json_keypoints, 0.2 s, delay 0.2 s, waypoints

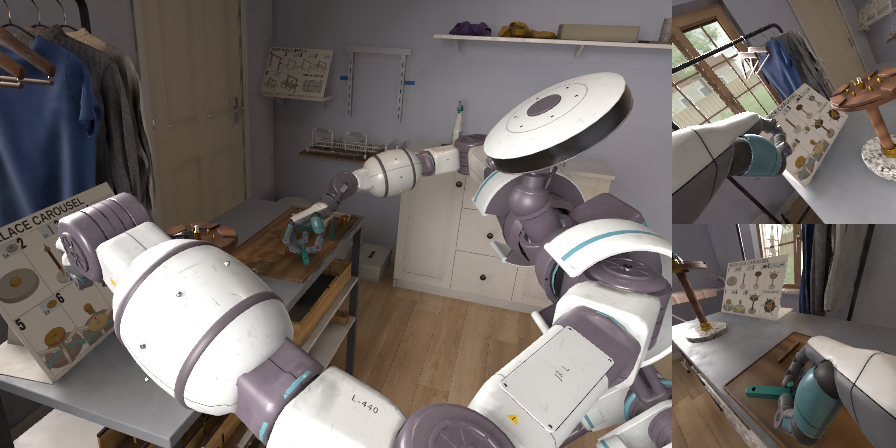R 625 -437 845, -2 57 -82, 100 4 0, 0, tips 24 43 133, 28 71 136, 9 54 80. L 912 201 1064, 24 -23 -94, -66 67 -33, 0, tips 45 -96 117, 40 -136 150, 7 -49 81. Base. Camera 538 864 1469, 0 -93 -37, -100 -1 4
{"right": {"points": [627.3, -505.9, 943.3, 614.6, -437.7, 844.8, 634.6, -436.8, 844.9], "thumb": [24.0, 42.6, 132.7], "index": [28.1, 71.3, 135.6], "middle": [8.8, 54.3, 79.7]}, "left": {"points": [883.7, 229.1, 1177.1, 905.6, 207.8, 1060.6, 918.8, 194.3, 1067.3], "thumb": [44.7, -96.2, 117.1], "index": [40.3, -136.2, 149.6], "middle": [7.4, -49.5, 80.7]}, "base": [0.0, 0.0, 0.000]}

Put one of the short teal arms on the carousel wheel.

{"right": {"points": [640.1, -453.3, 1004.8, 634.1, -386.6, 904.8, 654.0, -387.5, 905.0], "thumb": [26.3, 55.0, 127.4], "index": [29.9, 58.3, 127.8], "middle": [8.8, 56.4, 79.0]}, "left": {"points": [883.2, 229.1, 1177.2, 904.9, 208.1, 1060.6, 918.1, 194.6, 1067.2], "thumb": [44.6, -95.9, 116.9], "index": [40.2, -136.4, 149.5], "middle": [7.4, -49.5, 80.6]}, "base": [0.1, 0.0, 0.000]}
